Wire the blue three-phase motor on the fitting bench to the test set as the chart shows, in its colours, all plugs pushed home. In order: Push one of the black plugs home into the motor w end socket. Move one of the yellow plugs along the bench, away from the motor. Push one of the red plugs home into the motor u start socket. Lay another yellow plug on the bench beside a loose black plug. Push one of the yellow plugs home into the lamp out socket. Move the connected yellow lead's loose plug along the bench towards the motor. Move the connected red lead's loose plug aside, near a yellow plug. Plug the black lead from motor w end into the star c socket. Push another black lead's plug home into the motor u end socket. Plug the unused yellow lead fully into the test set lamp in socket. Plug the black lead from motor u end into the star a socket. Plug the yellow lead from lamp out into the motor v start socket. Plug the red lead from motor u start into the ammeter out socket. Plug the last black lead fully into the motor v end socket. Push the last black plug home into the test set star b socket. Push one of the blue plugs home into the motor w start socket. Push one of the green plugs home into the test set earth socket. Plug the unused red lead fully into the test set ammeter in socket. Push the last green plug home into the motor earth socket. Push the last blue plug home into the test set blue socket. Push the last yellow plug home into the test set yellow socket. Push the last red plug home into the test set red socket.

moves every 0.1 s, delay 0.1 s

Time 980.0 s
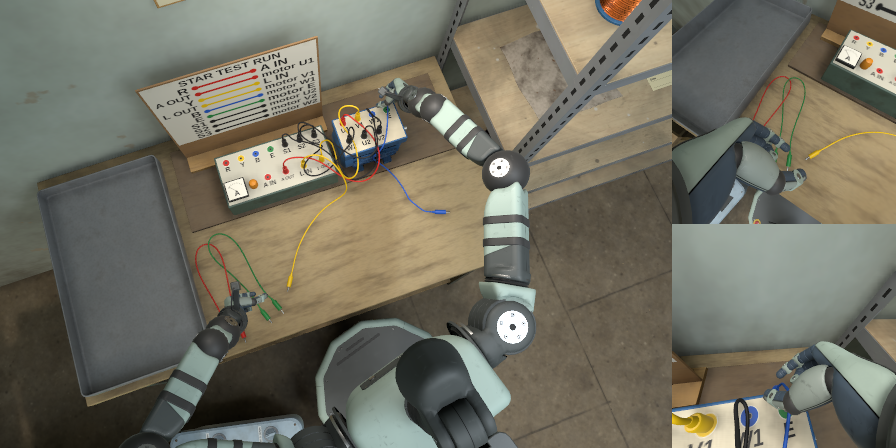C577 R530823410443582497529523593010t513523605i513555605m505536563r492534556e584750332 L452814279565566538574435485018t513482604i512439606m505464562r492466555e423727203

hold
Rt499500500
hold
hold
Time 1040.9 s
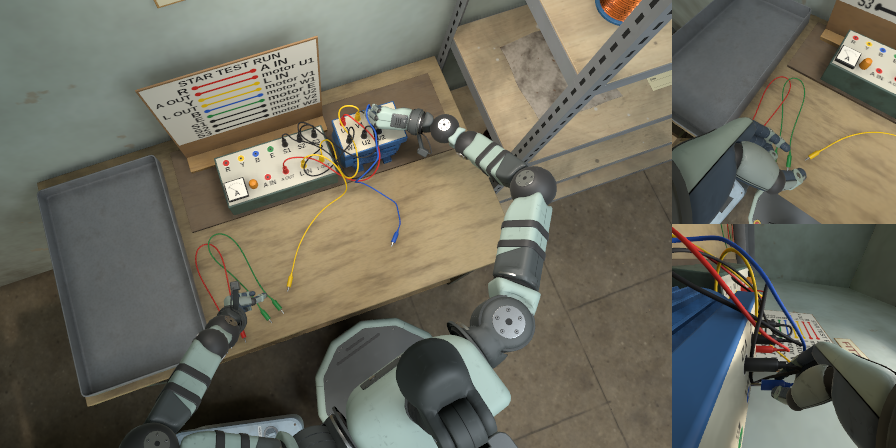C577 R522816398449558564415455473000t507532603i513549605m506538552r492536547e602762328 L452814279566565538574435484017t513481604i513440605m505463562r492466556e428718207

R506498501
R506499500
hold
R501499499
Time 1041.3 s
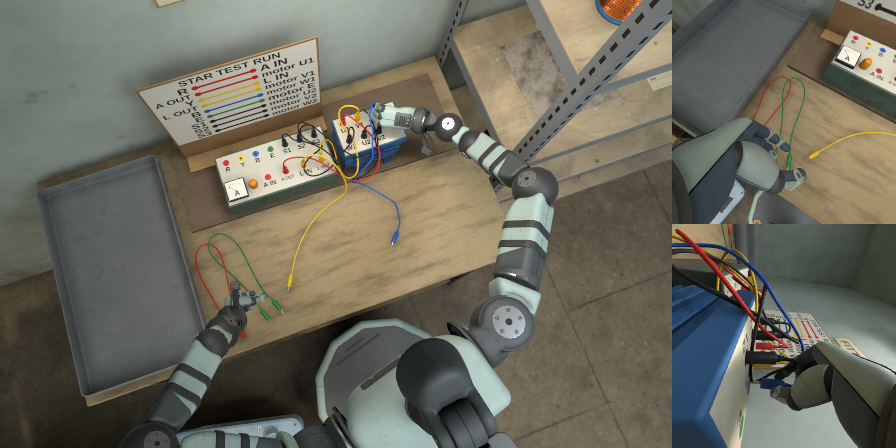C577 R525816398449558564415455473000t508531604i513549605m506538552r492536547e603762328 L452814279566565538574435484017t513481604i513440605m505463562r492466556e428718207

hold
hold
hold
R500498499501500496500
R500497499503500493500e502492500
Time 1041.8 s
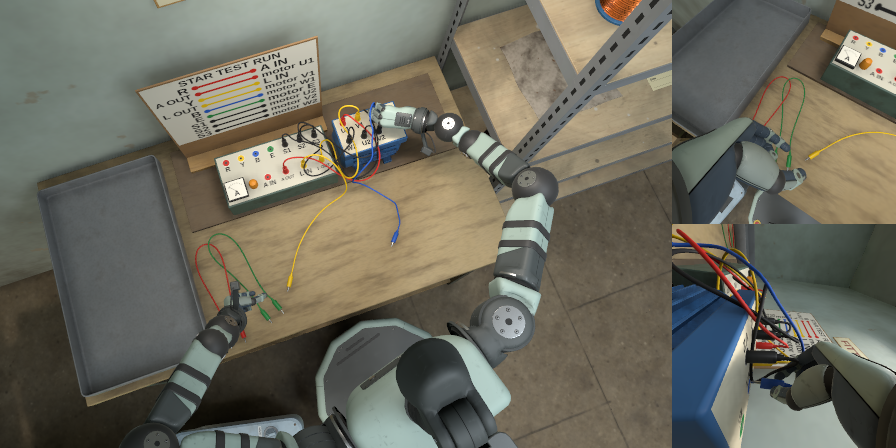C577 R525816398449558564415455473000t508531604i513549605m506538552r492536547e603762328 L452815279566565538574435484017t513481604i513440605m505463562r492466556e428718207

R500496499504500492500
R500498499504500492500
R500499499502500495500
hold
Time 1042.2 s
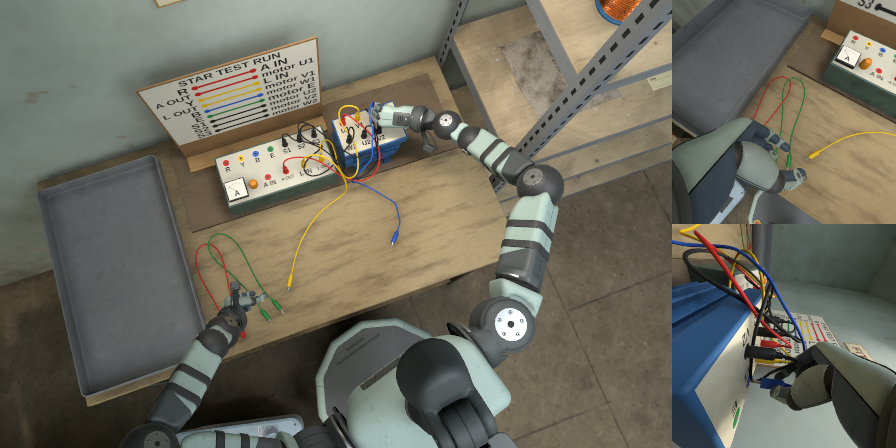C577 R525815399456560567410467471000t508531604i513549605m506538552r492536547e604758328 L452814279566565538574435484017t513481604i513440605m505463562r492466556e428718207

hold
hold
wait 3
R498499498
R497500498500500502500
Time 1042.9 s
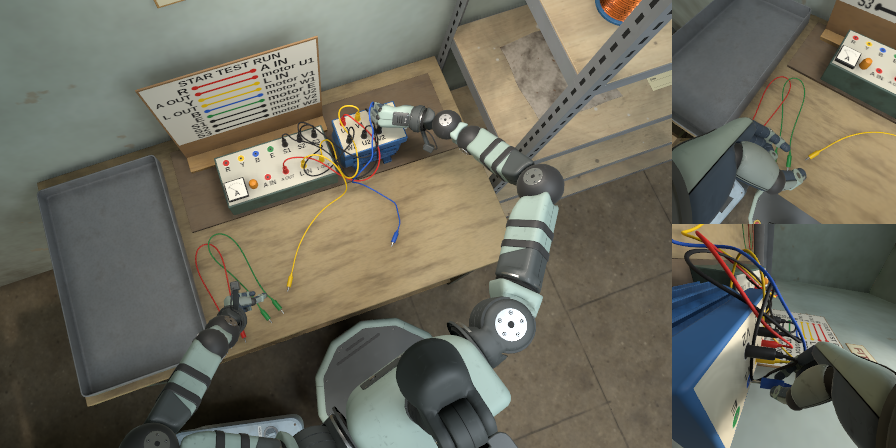C577 R525815399456560567410467471000t508531604i513549605m506538552r492536547e604758328 L452814279566565538574435484017t513481604i513440605m505463562r492466556e428718207

R496500498499500504500
R495500499499500506500
R494499499499500507500
R495500498498500506500
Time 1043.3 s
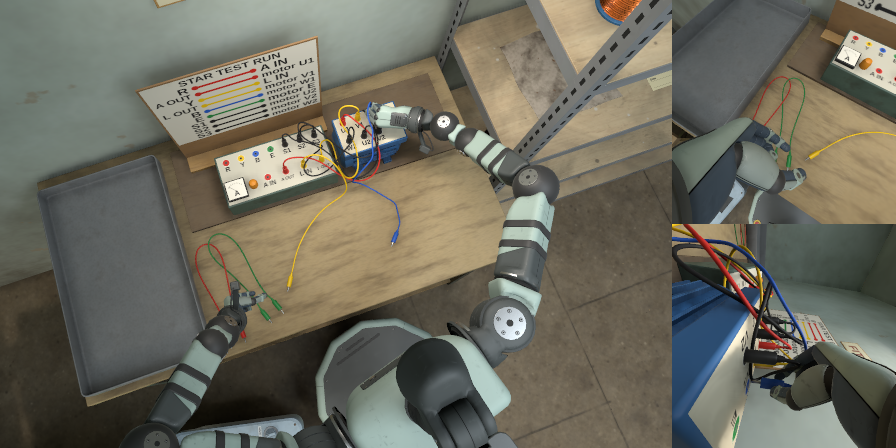C577 R523816399452558566413461471000t508531604i513549605m506538552r492536547e602760328 L452814279566565538574435484017t513481604i513440605m505463562r492466556e428718207

R495499497498500505500
R495499497499500505500
R496499497
hold
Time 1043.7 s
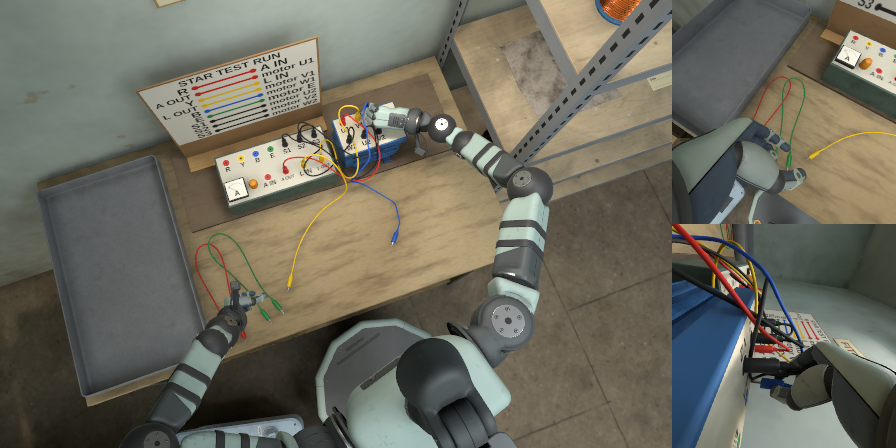C577 R520816398448556564416453472000t508531604i513549605m506538552r492536547e601764328 L452815279566565538574435484017t513481604i513440605m505463562r492466556e428718207

R502498499500500498500
R506497499501500496500
R508497499502500494500
R508497499503500492500
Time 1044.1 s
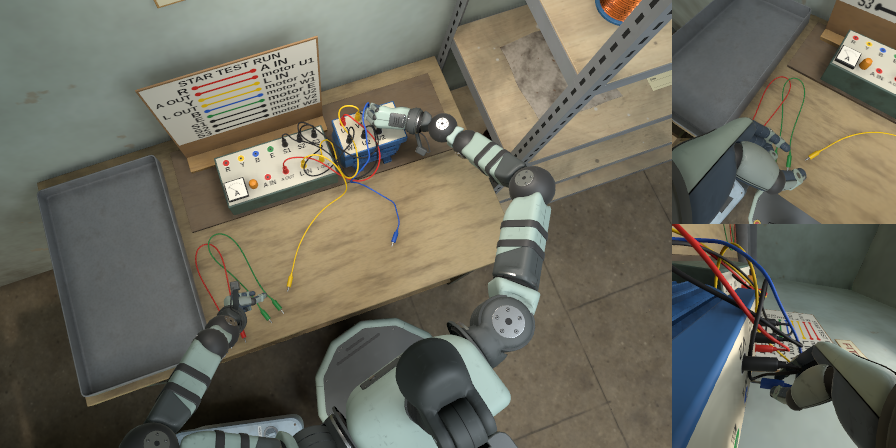C577 R522816398450557565414457472000t508531604i513549605m506538552r492536547e601762328 L452815279566565538574435484017t513481604i513440605m505463562r492466556e428718207

R507498499503500491500
R506499499503500492500
R503499499502500495500
hold
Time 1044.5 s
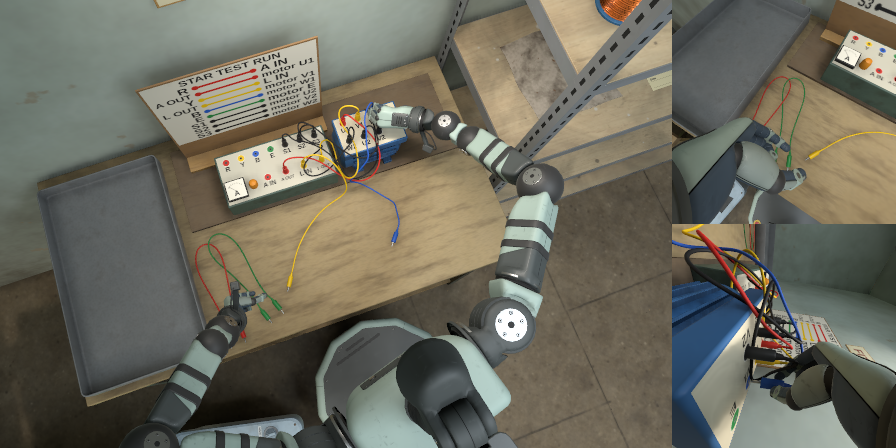C577 R525815399457560567410469470000t508531604i513549605m506538552r492536547e603757328 L452814279566565538574435484017t513481604i513440605m505463562r492466556e428718207

hold
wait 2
R501499498501500501500
R501500498
R501501498501500501500
